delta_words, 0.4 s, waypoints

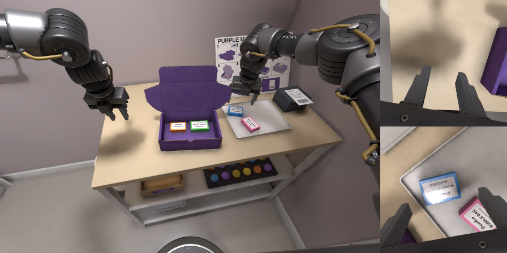R 231 480 580, 3 99 13, 98 0 -18, 96. L -250 406 405, 0 99 17, 100 -1 5, 36. Base. Head -4 49. Camera 1408, 0 75 66, 100 0 0

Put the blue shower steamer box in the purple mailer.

R left 6 down 57 away 4 ccw 1 close 3 L right 0 B500500500
